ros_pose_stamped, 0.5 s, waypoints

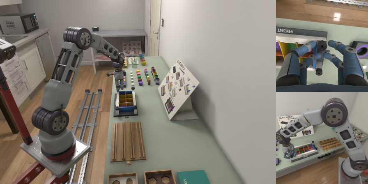R 897 36 66, 0 0 -100, 71 70 0, 32, tips 18 -24 146, 18 24 147, -18 10 143, -18 -10 142. Base. Camera -8 -715 708, 73 47 -50, 53 -84 -1
pose: {position: {x: 0.8973, y: 0.0363, z: 0.0655}, orientation: {x: -0.388, y: -0.922, z: -0.001, w: 0.002}}
gripper: {position: 0.0316}
thumb: {thumb_x: 0.0181, thumb_y: -0.0237, thumb_z: 0.1464}
index: {index_x: 0.0184, index_y: 0.0240, index_z: 0.1467}
middle: {middle_x: -0.0184, middle_y: 0.0103, middle_z: 0.1425}
ring: {ring_x: -0.0184, ring_y: -0.0101, ring_z: 0.1425}
base: {forward: 0.0000, left: 0.0000, turn_left: 0.000}

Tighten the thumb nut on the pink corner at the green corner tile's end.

pose: {position: {x: 0.8890, y: 0.0454, z: 0.0646}, orientation: {x: -0.320, y: -0.948, z: -0.001, w: 0.001}}
gripper: {position: 0.0288}
thumb: {thumb_x: 0.0181, thumb_y: -0.0228, thumb_z: 0.1469}
index: {index_x: 0.0184, index_y: 0.0232, index_z: 0.1467}
middle: {middle_x: -0.0184, middle_y: 0.0215, middle_z: 0.1468}
ring: {ring_x: -0.0184, ring_y: -0.0211, ring_z: 0.1460}
